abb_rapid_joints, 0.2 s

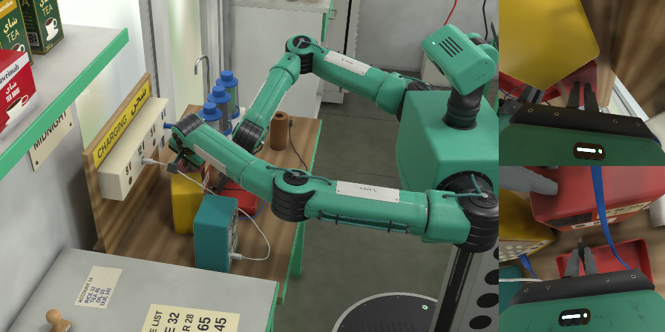R joints 100 39 -111 105 -110 69 -95, 645 -187 57, 39 -7 -92, -21 -98 -2, 11. L joints 92 -8 -91 42 -73 66 -80, 737 -191 133, 8 -47 -88, 79 -50 34, 9. Torso joints 539. Base. Camera 586 1211 1148, -2 -81 -59, -100 2 1
T_ROB_R: MoveAbsJ [100.0,38.6,-110.7,105.0,-110.1,69.4,-95.4], vmax, fine, tool0;
T_ROB_R: g_MoveTo 11.3;
T_ROB_L: MoveAbsJ [92.0,-7.9,-90.8,41.7,-72.8,66.5,-79.6], vmax, fine, tool0;
T_ROB_L: g_MoveTo 9.5;
Set_torso [538.6];
Set_base [0.0,0.0,0.0];

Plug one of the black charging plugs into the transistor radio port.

T_ROB_R: MoveAbsJ [99.7,38.2,-111.1,102.1,-109.6,68.4,-97.9], vmax, fine, tool0;
T_ROB_R: g_MoveTo 0.5;
T_ROB_L: MoveAbsJ [90.9,-8.5,-91.3,40.6,-73.2,66.1,-80.3], vmax, fine, tool0;
T_ROB_L: g_MoveTo 11.3;
